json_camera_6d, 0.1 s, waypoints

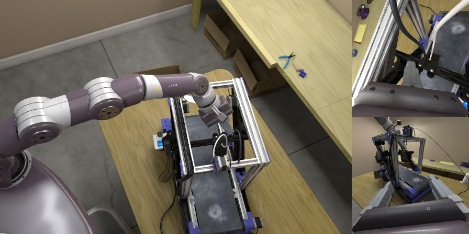R -6 412 858, 54 -69 49, 84 35 -42, 94. L 180 41 995, 55 61 57, -82 53 23, 0. Camera 1173, 3 -49 -87
{"right": {"position": [-0.006, 0.412, 0.858], "rotation": [-0.116, -0.631, -0.767, 0.836, 0.354, -0.418], "gripper": 0.094}, "left": {"position": [0.180, 0.041, 0.995], "rotation": [0.157, 0.590, -0.792, -0.819, 0.526, 0.229], "gripper": 0.000}}

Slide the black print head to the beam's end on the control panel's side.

{"right": {"position": [-0.006, 0.413, 0.858], "rotation": [-0.118, -0.631, -0.767, 0.836, 0.354, -0.419], "gripper": 0.094}, "left": {"position": [0.180, 0.046, 0.999], "rotation": [0.168, 0.584, -0.795, -0.809, 0.542, 0.228], "gripper": 0.000}}
